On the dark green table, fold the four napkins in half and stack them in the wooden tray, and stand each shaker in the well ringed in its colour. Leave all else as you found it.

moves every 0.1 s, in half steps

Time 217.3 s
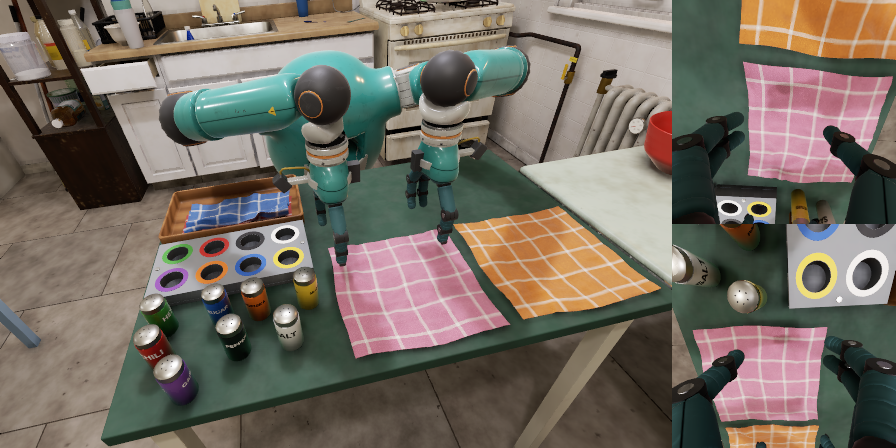C538 R488593364500600500479500598088t500447646i512552647m488552647e426553402 L530594376500600500521500402088t500553646i512448647m488448646e574551434

R519526475 L537530476
R515528480 L534530480
R510530482 L531530483498500499500
R509532484 L529530482
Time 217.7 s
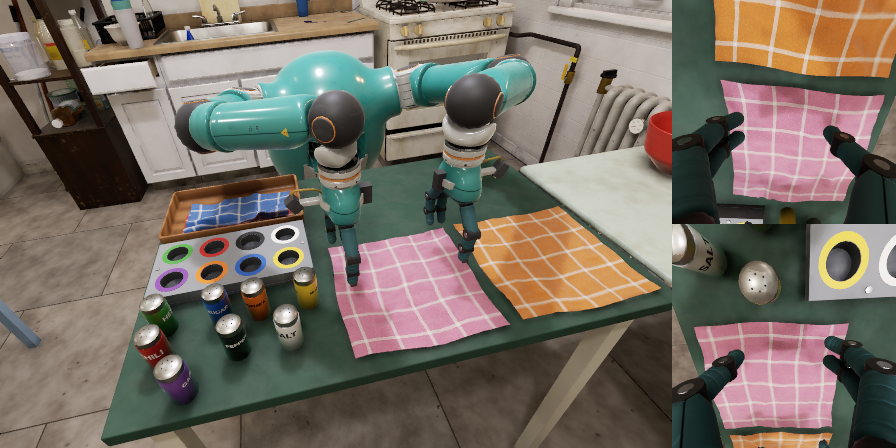C538 R492599359500600500479500598088t500447646i512552647m488552647e431556401 L538601371500600500521500402088t500553646i512448647m488448646e577555434

R506530487 L522526484
R505530491 L520524485
R504526493 L519520487
R504522495 L516518490
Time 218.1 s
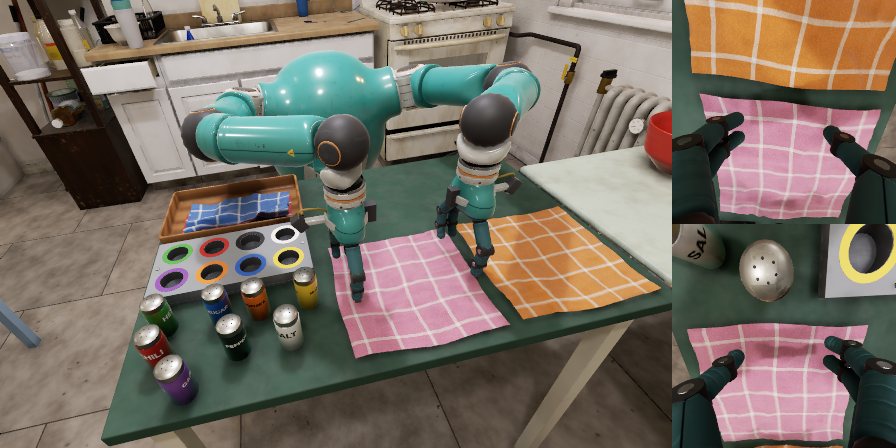C538 R493605357500600500479500598088t500447646i512552647m488552647e433560400 L542606368500600499521499402088t500553646i512448647m488448646e577558434

R501512498
L503504499
hold
hold
R501502498 L498502499
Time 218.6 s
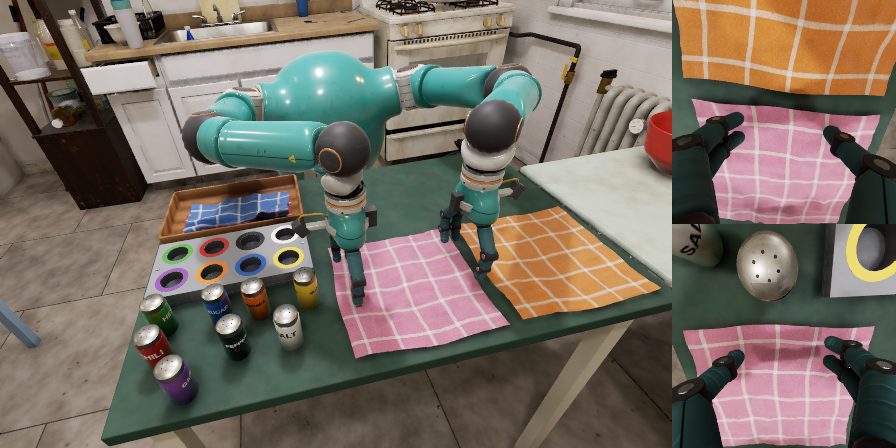C538 R493607357500600500479500598088t500447646i512552647m488552647e433561400 L544608367500600499521499402088t500553646i512448647m488448646e578558434

R501506498 L498506499
R500510500 L496510499
R500512500 L496510499
R500512500 L496512499
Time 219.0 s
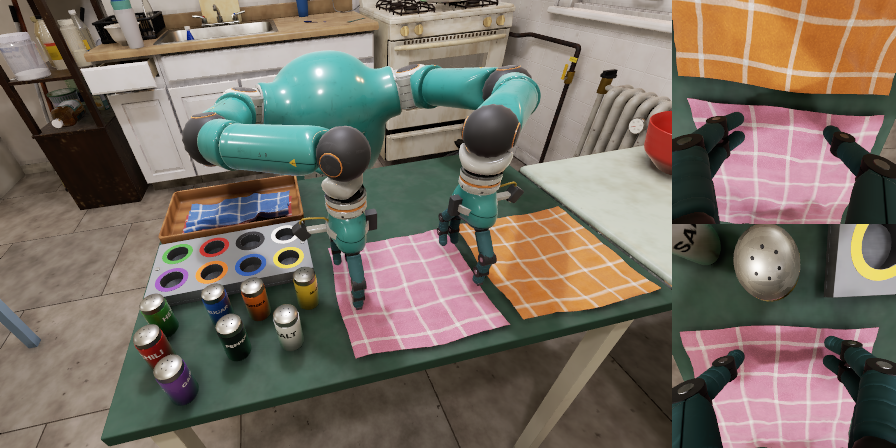C538 R493609356500600500479500598088t500447646i512552647m488552647e433562400 L543610366500600499521499402088t500553646i512448647m488448646e577559433

R500512500 L496514499
R500514500e498500499 L496514499
R500514500 L496514499502500501500
R500512500 L496514499
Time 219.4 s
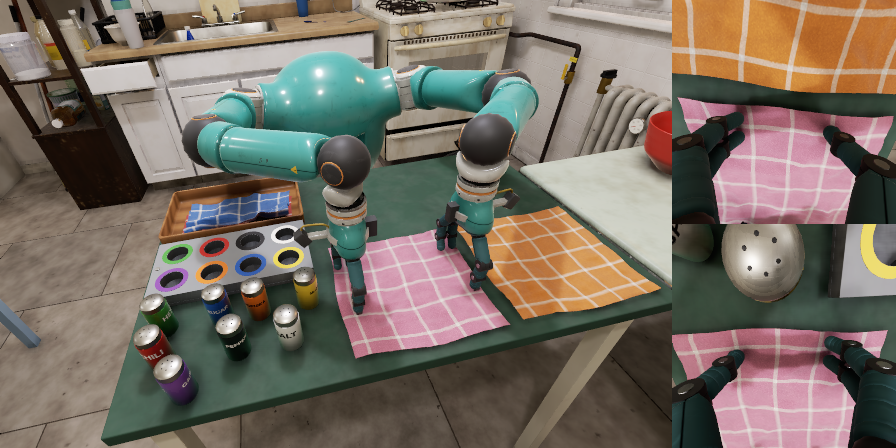C538 R493612356500600500479500598088t500447646i512552647m488552647e432562399 L542612366500600500521500402088t500553646i512448647m488448646e577561433

R500512500 L497512497
R500510500 L499510497
R500506500 L500506500
L500504500
